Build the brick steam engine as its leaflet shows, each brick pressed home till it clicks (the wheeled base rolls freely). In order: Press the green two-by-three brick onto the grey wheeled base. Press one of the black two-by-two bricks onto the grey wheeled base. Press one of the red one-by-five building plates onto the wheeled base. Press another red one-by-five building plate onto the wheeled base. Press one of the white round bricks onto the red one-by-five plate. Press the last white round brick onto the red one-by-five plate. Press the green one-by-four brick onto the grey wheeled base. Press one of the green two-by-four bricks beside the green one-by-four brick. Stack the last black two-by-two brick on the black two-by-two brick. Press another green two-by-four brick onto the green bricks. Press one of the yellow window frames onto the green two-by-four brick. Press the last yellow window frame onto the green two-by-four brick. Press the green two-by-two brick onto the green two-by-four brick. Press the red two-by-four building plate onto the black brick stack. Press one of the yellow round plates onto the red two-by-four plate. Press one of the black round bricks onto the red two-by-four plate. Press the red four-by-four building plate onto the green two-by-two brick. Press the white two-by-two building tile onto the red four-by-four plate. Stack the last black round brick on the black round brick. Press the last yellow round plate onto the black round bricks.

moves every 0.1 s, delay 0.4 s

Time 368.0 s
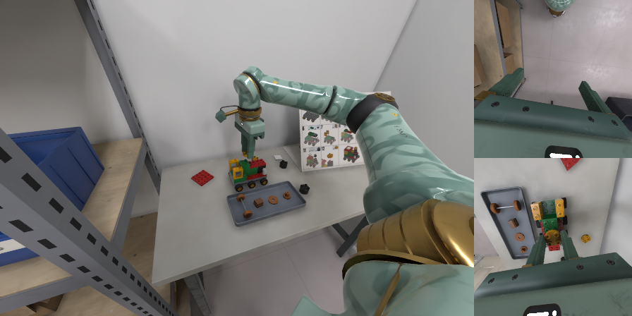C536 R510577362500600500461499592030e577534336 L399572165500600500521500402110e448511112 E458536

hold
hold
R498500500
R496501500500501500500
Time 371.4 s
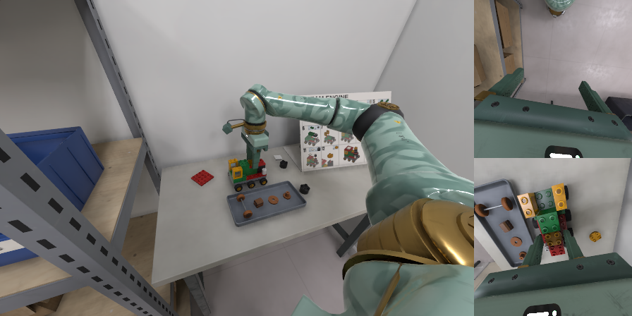C536 R513587362500600501468499595040e580538335 L399572165500600500521500402110e448511112 E458536

R520486493500501500506
R535495488500502500500
R547506484500503500500
R554513482500504500500
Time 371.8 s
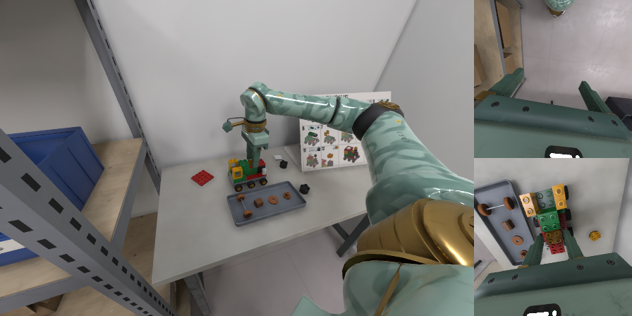C536 R513586362500600500468500595040e580538335 L399572165500600500521500402110e448511112 E458536

R556516481499504499500
R555517482499504499500
R553519482500504500500
R544519485500503500500e529511461
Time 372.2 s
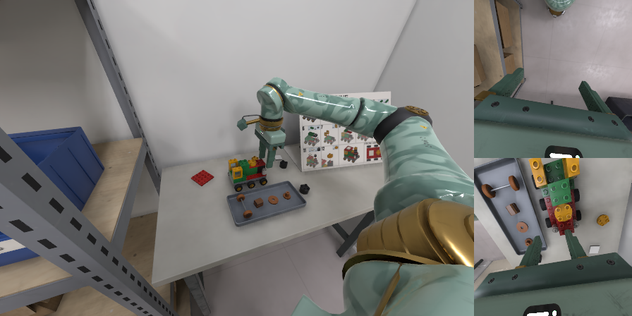C536 R527584357500600501471499596046e593539328 L399572165500600500521500402110e448511112 E458536

R533519488e519511471
R519516493499501499500e510508483
R509512496e504502492
R503507499
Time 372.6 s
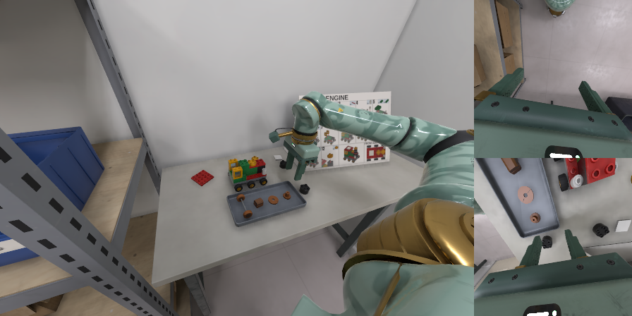C536 R547590351500600500476500597046e611545311 L399572165500600500521500402110e448511112 E458536

R501502500
hold
hold
hold
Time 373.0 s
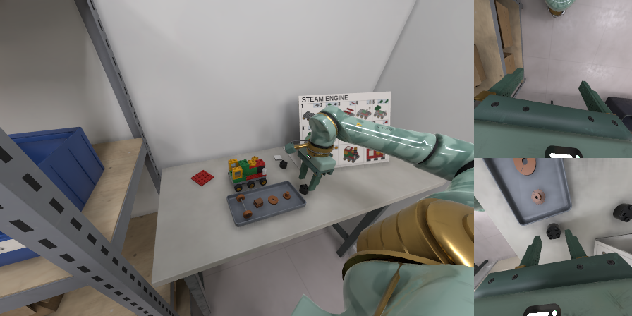C536 R559598347500600500478500598046e616548302 L399572165500600500521500402110e448511112 E458536

R500502500
R500505500
R500506500
R500506500
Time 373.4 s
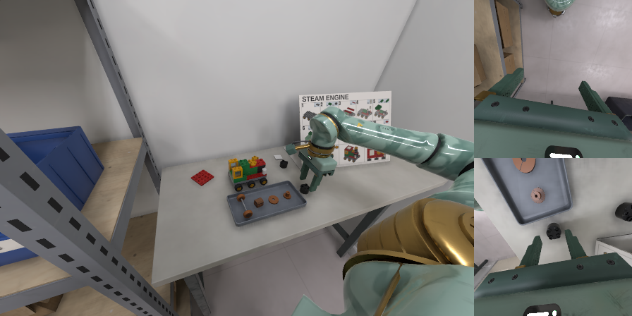C536 R560598346500600500478500598046e616548301 L400572165500600500521500402110e448511112 E458536

R500505500
R500505500
R500505500
R500505500
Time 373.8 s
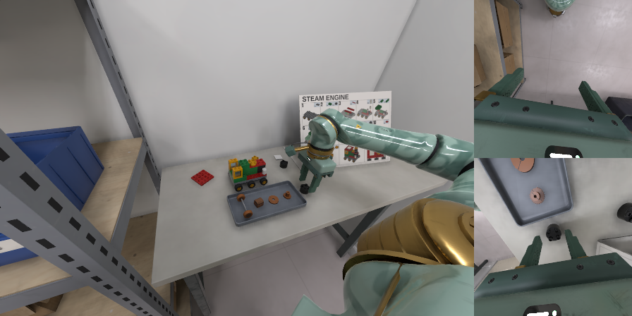C536 R560600346500600500478500598046e616548301 L400572165500600500521500402110e448510112 E458536

R500504500
R500502500
hold
R500500500500500500460
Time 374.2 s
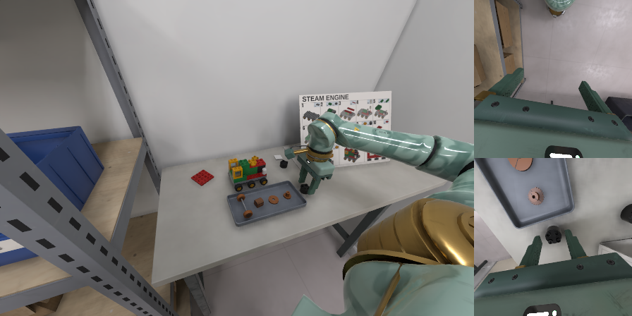C536 R560602346500600500478500598046e616548302 L400572165500600500521500402110e448510112 E458536

R500500500500500500460
R500500500500500500460
hold
hold
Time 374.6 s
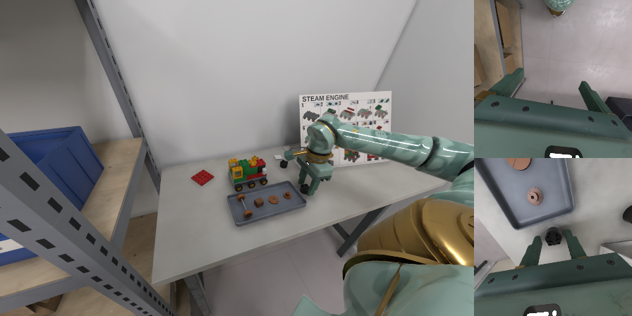C536 R560603347500600500478500598046e616548302 L400572165500600500521500402110e448510112 E458536

hold
R500495500
R500490500500501500500
R498482501500506500500
R495477502500512500500
R487473506500520500500
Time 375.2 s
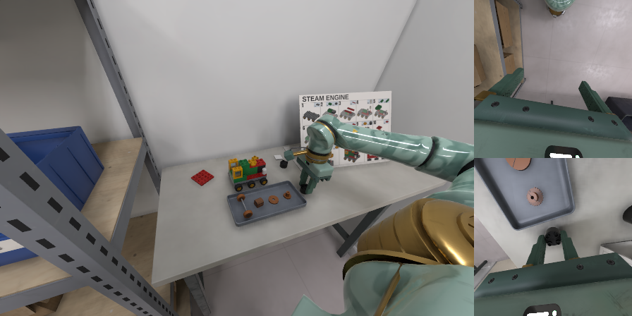C536 R560604347500600500478500598030e616548302 L400572165500600500521500402110e448510112 E458536

R480472510500527500500
R474474513500531499500
R472478514500533499500
R471482515501534500500
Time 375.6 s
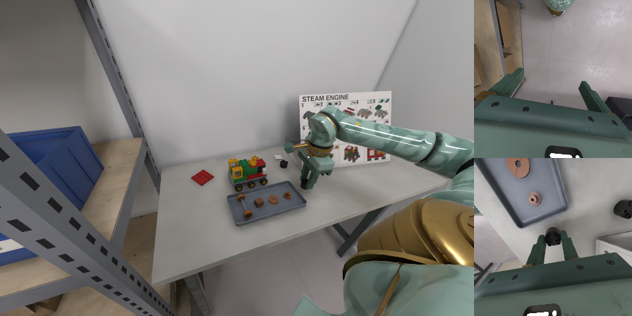C536 R559597347500600500487500599030e616547303 L400572165500600500521500402110e448510112 E458536

R470484515501535500500
R469486515501535500500
R468487516501534500500e472489525
R467488517501533500500e470487524
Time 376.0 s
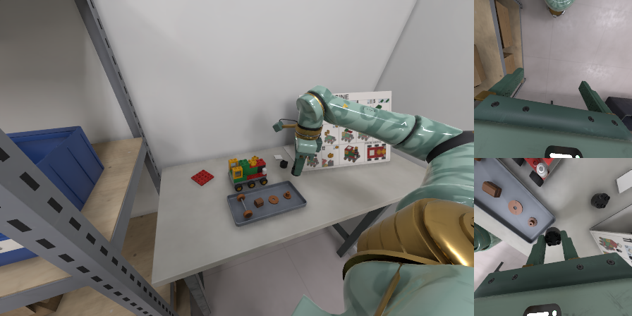C536 R548586352500600499531500595030e608544314 L400572165500600500521500402110e449510112 E458536

R467490516501530500500e471488520
R470497514501525500500
R477504511500518500500
R488509506500510501500
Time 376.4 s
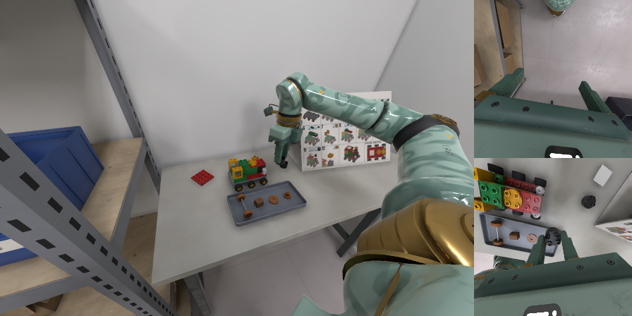C536 R535580359500600500574500567030e597540325 L399572165500600500521500402110e448511112 E458536

R496510502501504501500
R500506500
R501502500500500500500
hold
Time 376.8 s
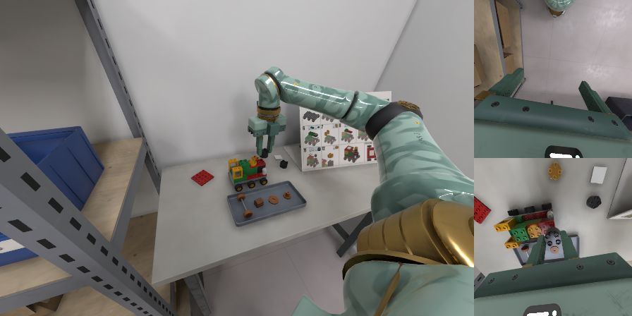C536 R522578365501600499594499535030e585537332 L400572165500600500521500402110e448511112 E458536

hold
R499500499
R498501498
R499503498
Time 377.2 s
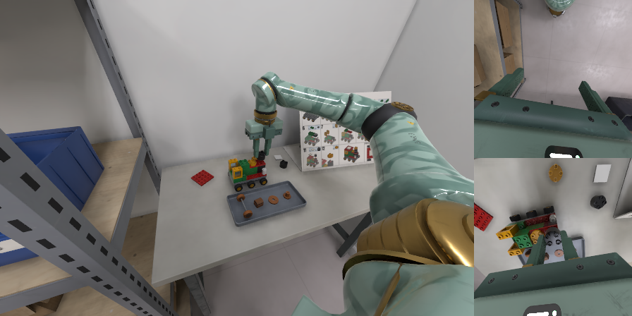C536 R521581366500600500595500532030e585537333 L399572165500600500521500402110e448511112 E458536

R500505498
R500505498
R500504498
R500503498500501500500
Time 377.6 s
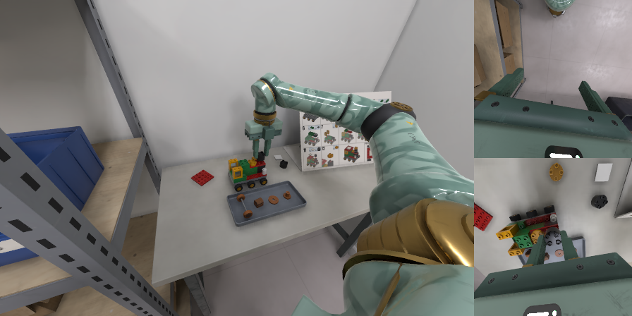C536 R520582365500600500595500532030e584538333 L399572165500600500521500402110e448511112 E458536

R500503499
R500505499
R500508499
R501509499
